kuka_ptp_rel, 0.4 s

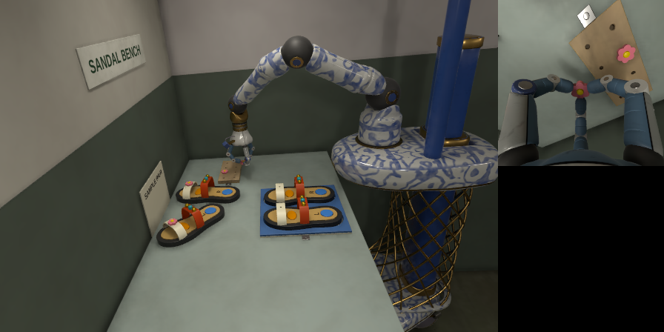R joints -16 56 -40 91 44 50 26, 566 -98 60, 0 0 -100, 39 -92 0, 24, tips 0 -21 132, 17 9 132, -17 9 132. Torso joints 572. Base. Camera 447 1106 638, 7 -89 -44, -100 -4 -9

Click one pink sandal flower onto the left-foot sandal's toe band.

PTP_REL {A1 -14.30, A2 -5.27, A3 -2.66, A4 11.30, A5 2.61, A6 -3.41, A7 11.20}
GRIP(8.7)
SET_middle({middle_x 0.1, middle_y -1.0, middle_z 0.1})
